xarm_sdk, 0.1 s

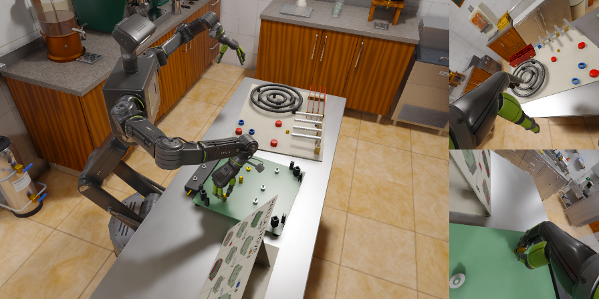R 431 -411 953, -1 -1 -100, -80 -60 1, 9, tips 17 33 124, 24 56 125, 7 56 125, -10 43 56, -22 41 51. L 437 275 1169, 0 0 -100, -100 0 0, 96, tips 15 12 123, 21 -106 124, 4 -106 125, -13 -107 122, -28 -104 102. Base. Camera 425 -1293 1948, 0 76 -65, 100 3 3
right.set_servo_cartesian([430.5, -411.0, 952.5, 179.5, -0.1, -53.4])
right.set_gripper_position(75)
right.move_thumb(16.9, 32.5, 124.0)
right.move_index(24.3, 56.3, 125.2)
right.move_middle(6.9, 55.9, 125.1)
right.move_ring(-10.1, 42.9, 56.2)
right.move_little(-21.7, 41.4, 51.1)
left.set_servo_cartesian([437.0, 274.5, 1168.5, -179.9, 0.1, -90.0])
left.set_gripper_position(850)
left.move_thumb(15.0, 12.0, 123.1)
left.move_index(21.1, -105.6, 124.2)
left.move_middle(4.0, -106.2, 125.3)
left.move_ring(-12.6, -106.9, 121.5)
left.move_little(-28.2, -104.4, 102.2)
base.move(0.0, 0.0, 0.0)

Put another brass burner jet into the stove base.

right.set_servo_cartesian([430.4, -410.8, 952.3, 179.8, 0.0, -44.4])
right.set_gripper_position(121)
right.move_thumb(17.0, 29.4, 124.1)
right.move_index(23.7, 60.3, 125.2)
right.move_middle(6.9, 59.9, 125.1)
right.move_ring(-10.3, 43.1, 56.1)
right.move_little(-21.0, 40.8, 51.6)
left.set_servo_cartesian([436.7, 275.0, 1168.5, -179.9, -0.1, -90.0])
